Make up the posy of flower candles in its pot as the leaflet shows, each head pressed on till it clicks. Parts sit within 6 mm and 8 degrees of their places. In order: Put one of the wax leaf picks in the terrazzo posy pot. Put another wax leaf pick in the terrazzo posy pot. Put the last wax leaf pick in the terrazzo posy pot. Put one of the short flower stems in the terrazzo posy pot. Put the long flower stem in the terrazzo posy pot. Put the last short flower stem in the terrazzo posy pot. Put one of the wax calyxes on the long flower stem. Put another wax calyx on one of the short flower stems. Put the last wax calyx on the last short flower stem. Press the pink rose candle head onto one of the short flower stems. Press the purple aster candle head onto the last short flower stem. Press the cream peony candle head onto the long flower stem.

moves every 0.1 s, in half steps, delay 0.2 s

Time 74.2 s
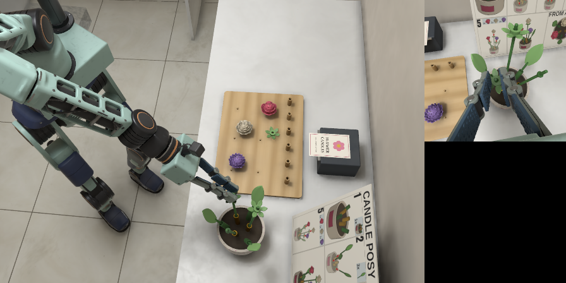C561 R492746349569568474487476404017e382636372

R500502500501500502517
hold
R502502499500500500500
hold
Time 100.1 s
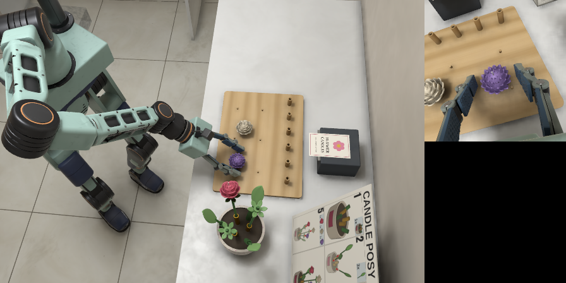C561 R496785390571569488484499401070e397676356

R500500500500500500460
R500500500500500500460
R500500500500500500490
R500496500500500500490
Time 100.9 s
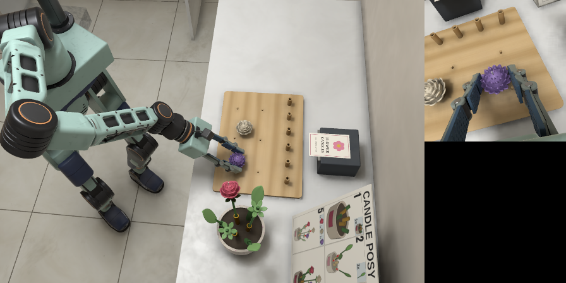C561 R496783390571569489485500401048e396675356

R477434475504510500500
R462432459506516500500
R449434447509520501500
R445438442509522501500
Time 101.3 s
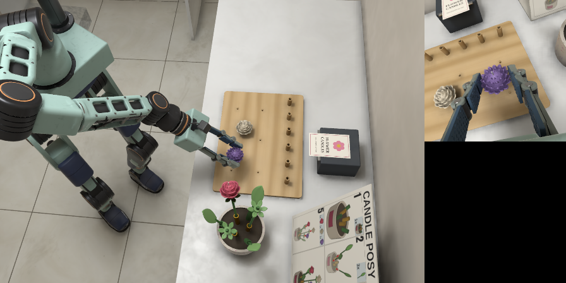C561 R495772389571570488482501402048e391661359

R446438438511526500500
R449438436511528500500
R457440433511528500500
R466444430511530500500
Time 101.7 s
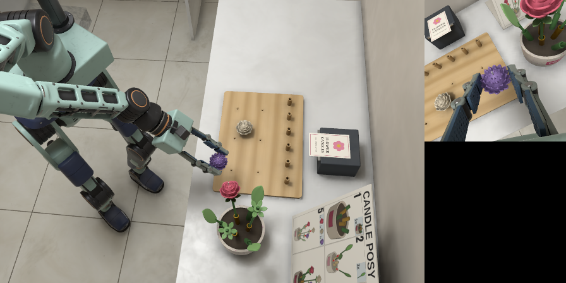C561 R482756375568571481465508407048e376646364

R479452429508534499500
R490458431507534497500
R502468435507534497500
R509474436507534497500
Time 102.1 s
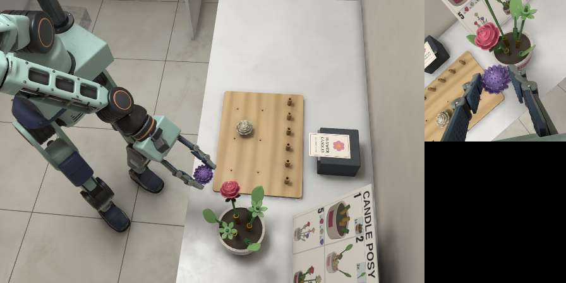C561 R475745362563573473447515416048e368632375

R517478440506534498500
R519480443505532496500
R516482449505528496500
R513486456503524497500
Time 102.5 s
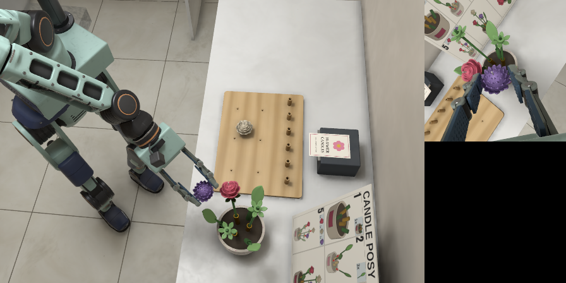C561 R476738346555574461426521436048e373627380

R508490477502514499500
hold
hold
R500500500
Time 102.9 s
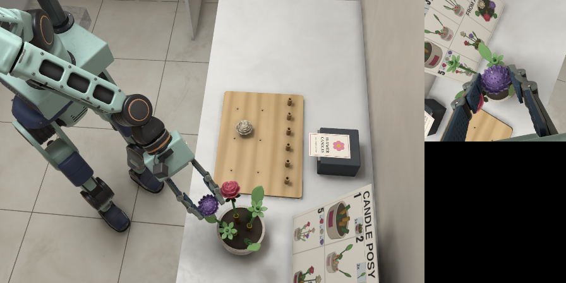C561 R479736338549574455417524450048e378627381

R501502497
R508502488
R515504477
R518508469
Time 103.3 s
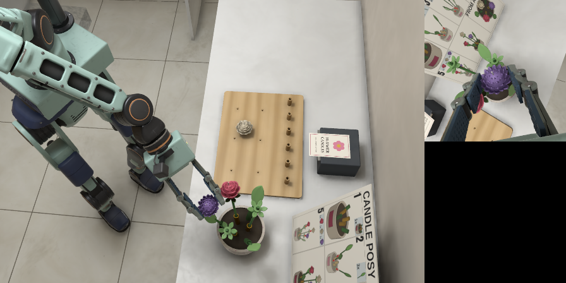C561 R479735337549574454417524450048e378627381

R521508466
R523506465499500498500
R521508466
R520506469
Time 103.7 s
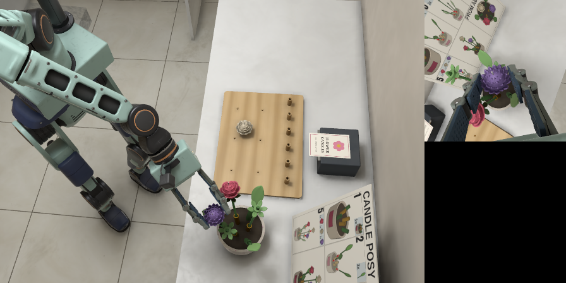C561 R483737331549575454417524450048e381630378

R518506474
R510506487
R503508497
R501508502
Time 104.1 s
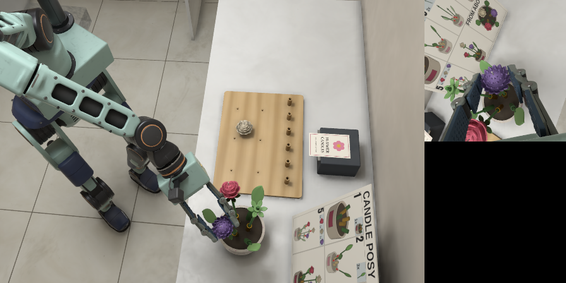C561 R487739325549574455417524450048e384634374

R501512504
R503514503
R503514503
R503514503
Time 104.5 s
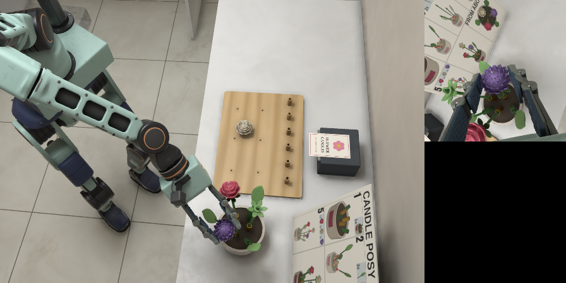C561 R488741324549574454417524450048e385636373

R501512504
R501508502
hold
hold
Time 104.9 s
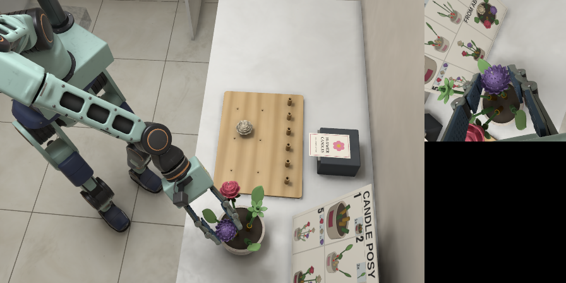C561 R489743325549574454417524450048e386638372

R503514503
R504522505
R505528507
R506532509
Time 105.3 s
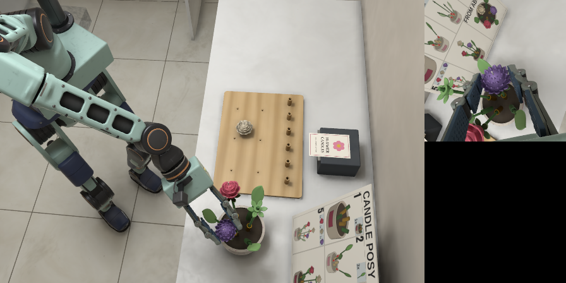C561 R489743325549574454417524450048e386638372

R504532509
R504530509
R503518507
R501504504
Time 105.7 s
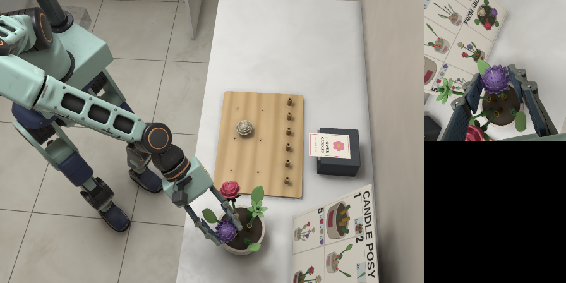C561 R489744325550572452417524450048e386639371

R498494501
R497484499
R497478497
R497480497
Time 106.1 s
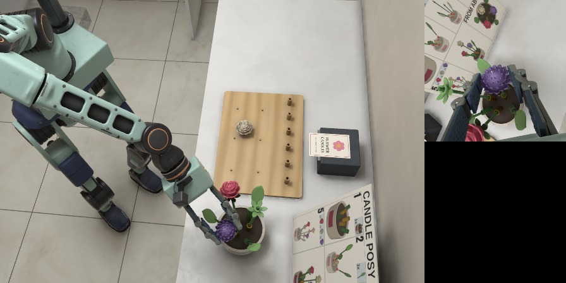C561 R489744325549574454417524450048e386638372

hold
hold
hold
R501508502
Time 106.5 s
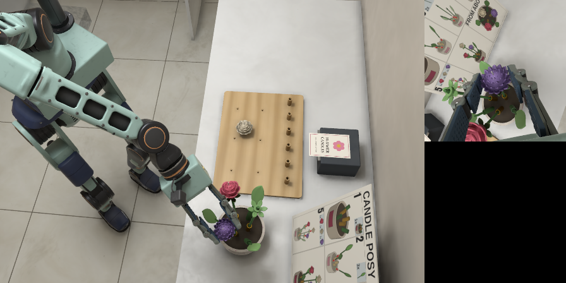C561 R488740324549574454417524450048e385635374

R503516503
R503518503
R501516504
hold
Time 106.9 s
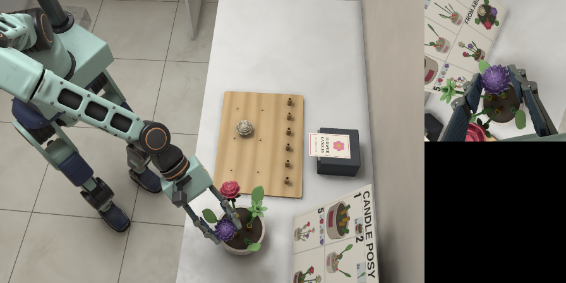C561 R489742325549574454417524450048e386636373

R501504502
R500502500
hold
R500502500500500500518
hold
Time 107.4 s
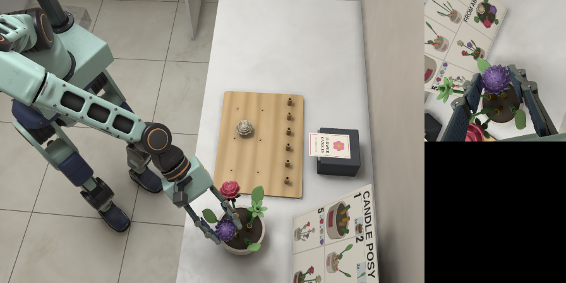C561 R489744325549574454417524450048e386638372

hold
hold
hold
hold
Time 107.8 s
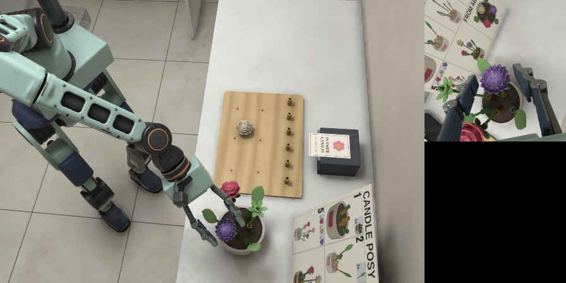C561 R489744325549574454417524450066e386638372

R490486508500500500504
R481470518
R473458525
R471456531
R468454534
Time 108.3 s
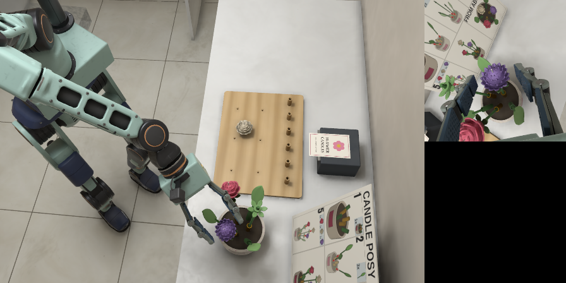C561 R487741327549574454417524450070e384634374

R471456541498498501500e473456547
R489474565496490501500e482468537
R507496585494484502500e496482523
R521514597494480502500e506498504
